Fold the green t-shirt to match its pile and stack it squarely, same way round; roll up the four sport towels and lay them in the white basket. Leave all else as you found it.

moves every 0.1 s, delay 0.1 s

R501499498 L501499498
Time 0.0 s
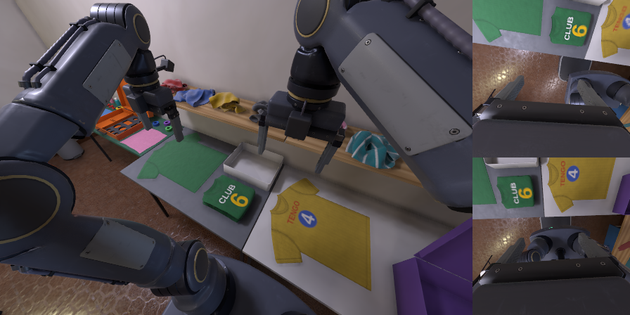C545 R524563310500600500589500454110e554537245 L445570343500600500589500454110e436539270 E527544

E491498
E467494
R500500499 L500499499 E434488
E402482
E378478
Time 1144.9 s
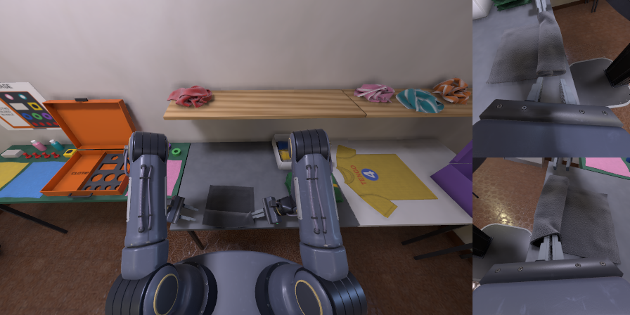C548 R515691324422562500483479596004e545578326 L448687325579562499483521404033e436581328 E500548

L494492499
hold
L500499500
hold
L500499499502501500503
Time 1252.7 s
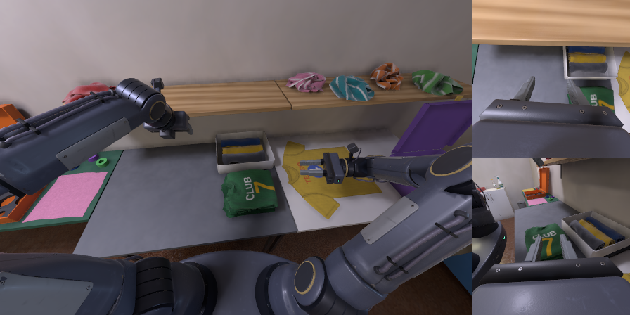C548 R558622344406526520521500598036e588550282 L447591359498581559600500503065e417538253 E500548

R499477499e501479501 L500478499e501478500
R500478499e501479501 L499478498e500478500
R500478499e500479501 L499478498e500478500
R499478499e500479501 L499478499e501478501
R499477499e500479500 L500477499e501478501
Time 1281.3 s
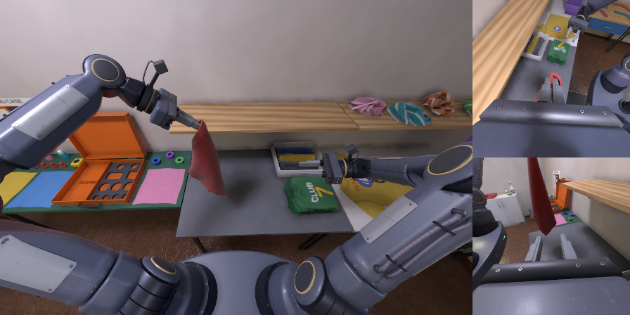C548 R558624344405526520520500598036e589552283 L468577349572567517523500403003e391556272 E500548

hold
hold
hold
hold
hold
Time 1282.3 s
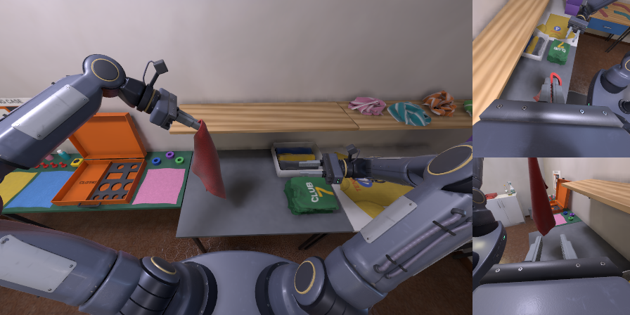C548 R558624344405526520520500598036e589552283 L468577349572567517523500403003e391556272 E500548

hold
hold
hold
hold
hold
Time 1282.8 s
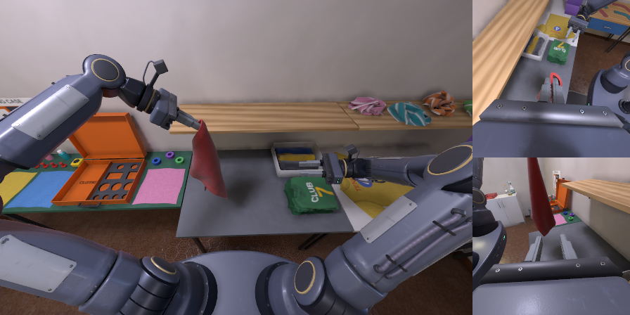C548 R558624344405526520520500598036e589552283 L468577349572567517523500403003e391556272 E500548

hold
hold
hold
hold
hold
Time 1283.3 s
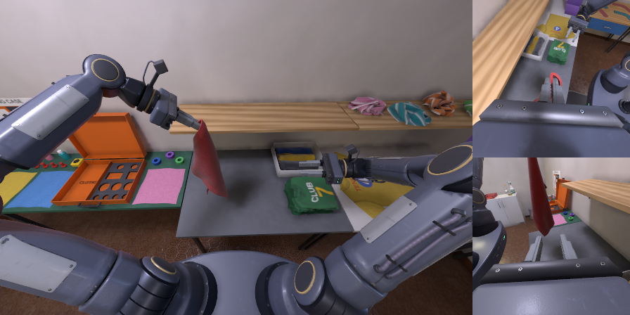C548 R558624344405526520520500598036e589552283 L468577349572567517523500403003e391556272 E500548

hold
hold
hold
hold
hold
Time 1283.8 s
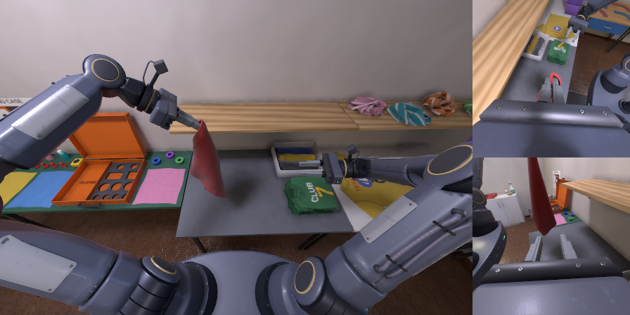C548 R558624344405526520520500598036e589552283 L468577349572567517523500403003e391556272 E500548

hold
hold
hold
hold
hold
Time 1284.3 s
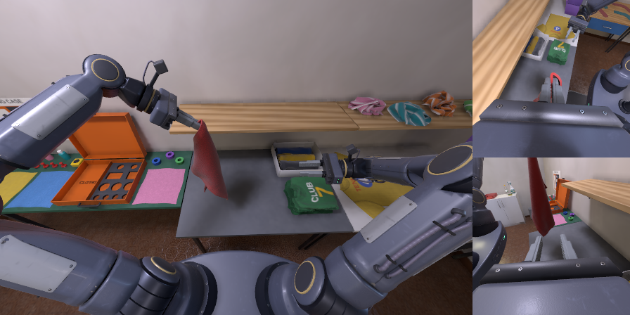C548 R558624344405526520520500598036e589552283 L468577349572567517523500403003e391556272 E500548

L499501498499500503500
L499504497498499506500
L500506496498499510500
L499508495497499512500
L499507495497499513500
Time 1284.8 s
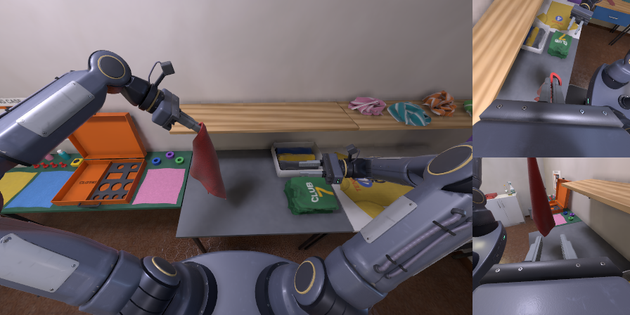C548 R558624344405526520520500598036e589552283 L468580348562577515524499403003e395553272 E500548

L499507495497498513500
L499507495497498513500
L499508496497498514500
L499508496496499514500
L499507496496499513500
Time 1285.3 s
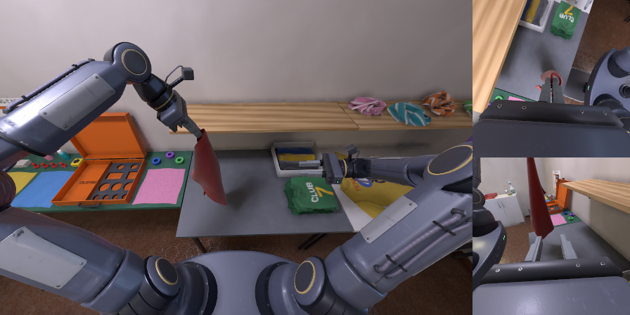C548 R558624344405526520520500598036e589552283 L468584346540591511527500404003e402550276 E500548

L499507496496499513500
L499506495496498513500
L500506496496498513500
L500506496496499513500
L500506496496499513500
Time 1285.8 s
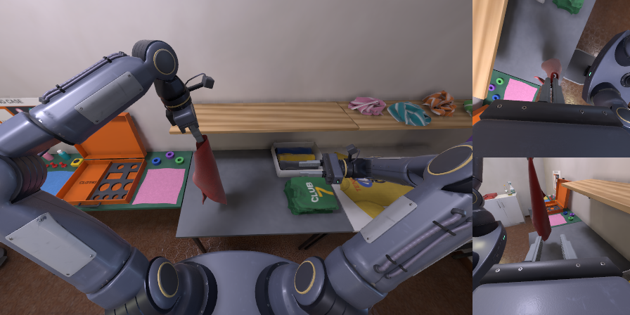C548 R558624344405526520520500598036e589552283 L468587345519598506530500405003e407549283 E500548

L499506496496499512500
L500505496497499510500
L500503497498499508500
hold
hold
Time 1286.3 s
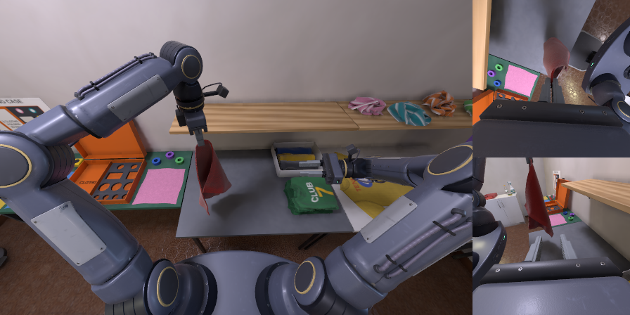C548 R558624344405526520520500598036e589552283 L468590344500600500532500405003e413550291 E500548

L499499498500500500500
hold
L499499499
hold
hold
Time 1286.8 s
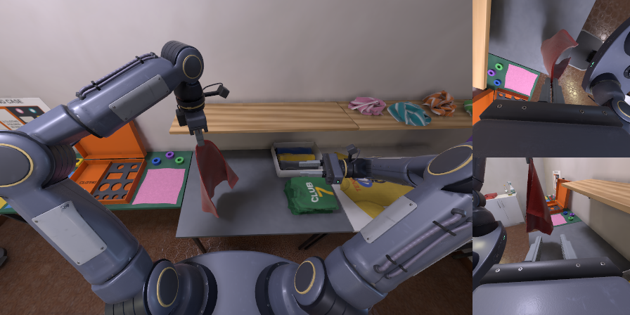C548 R558624344405526520520500598036e589552283 L468590344500600500532500405003e413550291 E500548

hold
hold
hold
hold
hold
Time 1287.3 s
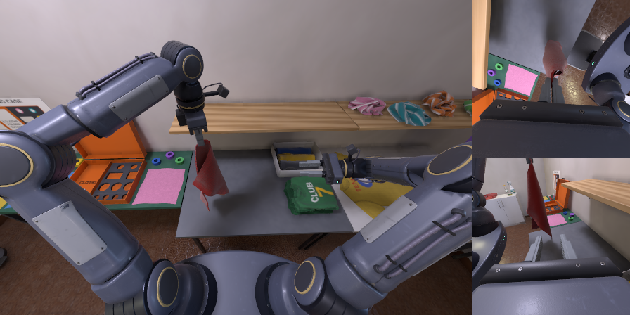C548 R558624344405526520520500598036e589552283 L468590344500600500532500405003e413550291 E500548

hold
hold
hold
hold
hold
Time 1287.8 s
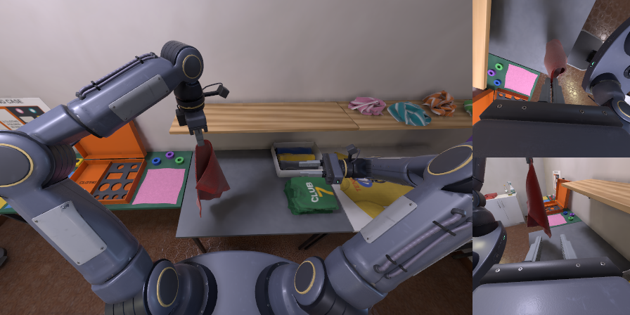C548 R558624344405526520520500598036e589552283 L468590344500600500532500405003e413550291 E500548

hold
hold
hold
hold
hold
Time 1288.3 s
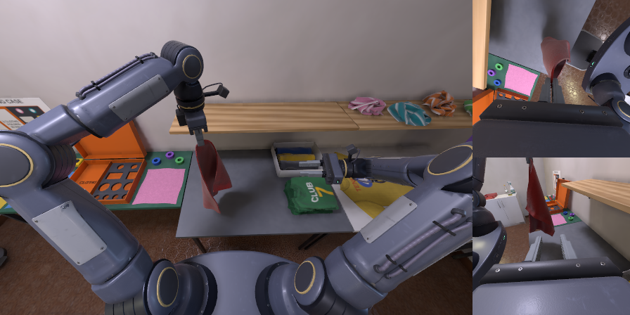C548 R558624344405526520520500598036e589552283 L468590344500600500532500405003e413550291 E500548

hold
hold
hold
hold
hold
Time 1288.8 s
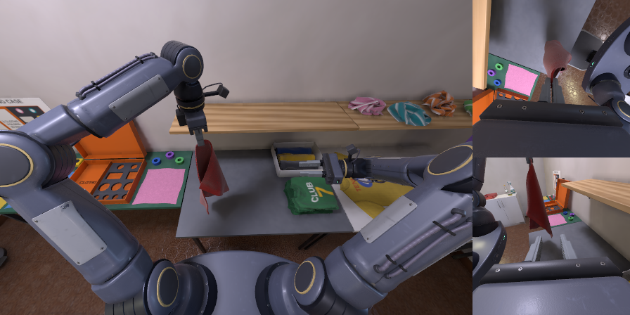C548 R558624344405526520520500598036e589552283 L468590344500600500532500405003e413550291 E500548

hold
hold
hold
hold
hold
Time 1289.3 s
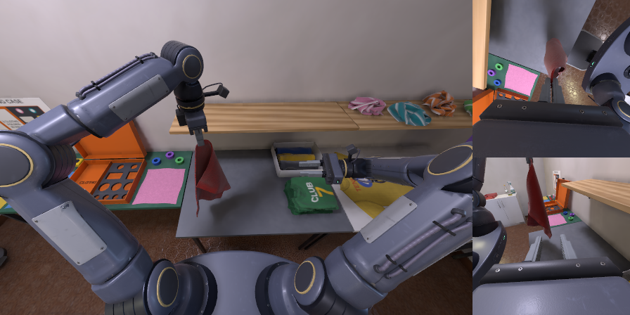C548 R558624344405526520520500598036e589552283 L468590344500600500532500405003e413550291 E500548

hold
hold
hold
hold
hold
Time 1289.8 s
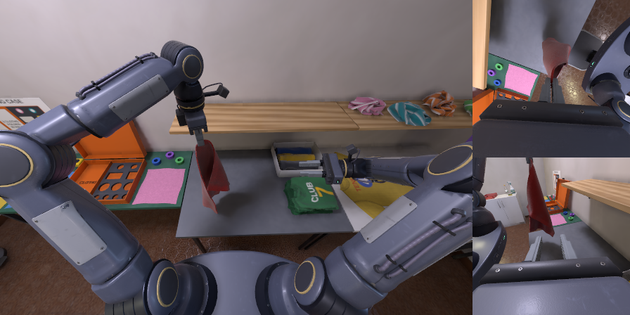C548 R558624344405526520520500598036e589552283 L468590344500600500532500405003e413550291 E500548

hold
hold
hold
hold
hold
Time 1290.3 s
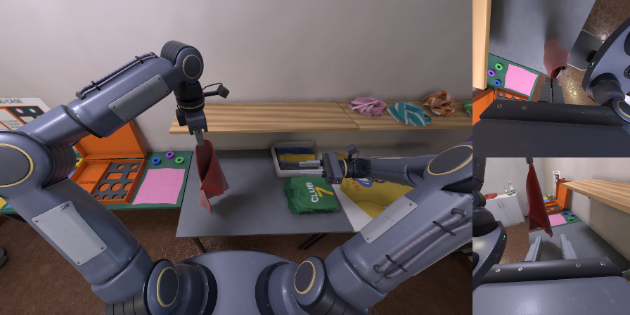C548 R558624344405526520520500598036e589552283 L468590344500600500532500405003e413550291 E500548

hold
hold
hold
hold
hold
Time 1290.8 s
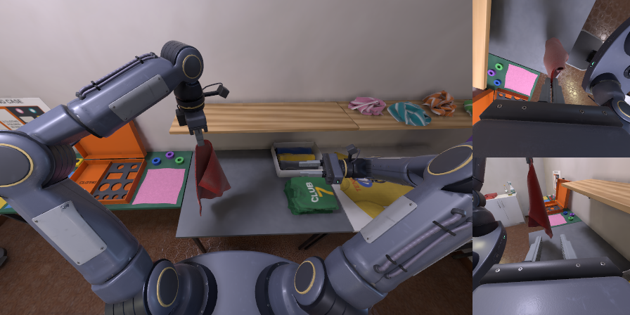C548 R558624344405526520520500598036e589552283 L468590344500600500532500405003e413550291 E500548

hold
hold
hold
hold
hold
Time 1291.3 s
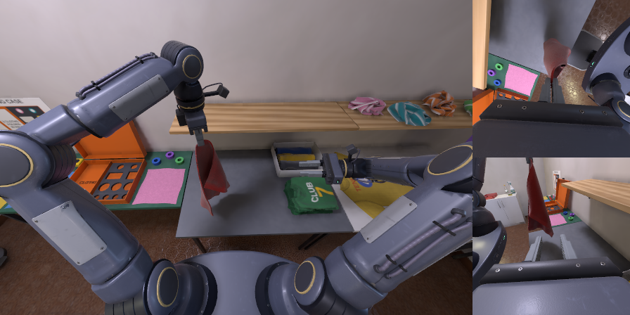C548 R558624344405526520520500598036e589552283 L468590344500600500532500405003e413550291 E500548

hold
hold
hold
hold
hold
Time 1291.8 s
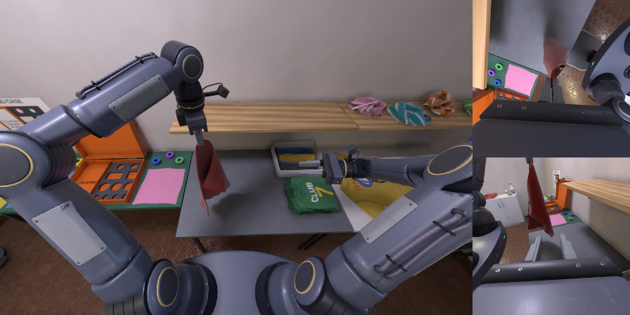C548 R558624344405526520520500598036e589552283 L468590344500600500532500405003e413550291 E500548

hold
hold
hold
hold
hold
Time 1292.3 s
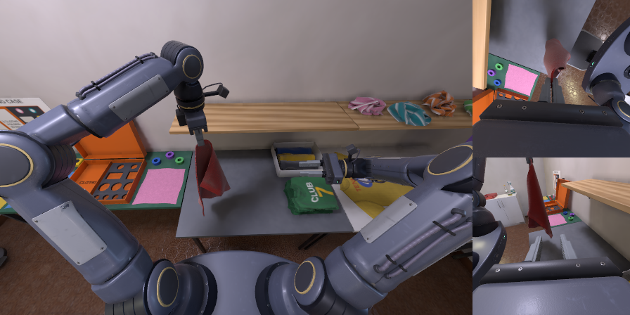C548 R558624344405526520520500598036e589552283 L468590344500600500532500405003e413550291 E500548

hold
hold
hold
hold
hold
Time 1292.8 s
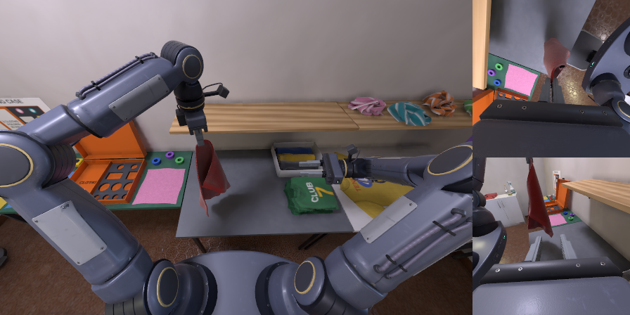C548 R558624344405526520520500598036e589552283 L468590344500600500532500405003e413550291 E500548

hold
hold
hold
hold
hold
